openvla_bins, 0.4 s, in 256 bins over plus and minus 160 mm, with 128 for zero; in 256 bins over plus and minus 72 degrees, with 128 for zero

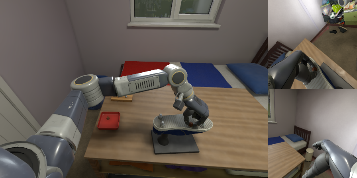R 564 217 150, 15 23 96, 87 -49 -2, 96, tips 15 -12 123, 21 106 124, 4 106 125, -13 107 122, -28 104 102. L 241 143 526, 0 77 63, -95 -19 23, 4, tips 15 -32 124, 16 -58 125, 6 -44 64, -10 -42 57, -22 -41 51. Base. Head 22 39. Camera 637, 0 -78 -63

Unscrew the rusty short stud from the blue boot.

128 128 128 128 128 128 255 128 128 128 128 128 128 128 128 128 128 128 128 128 128 128 128 128 129 128 78 88 0 128 128 128 128 128 128 128 127 128 127 127 127 128 128 128 128 128 128 128 128
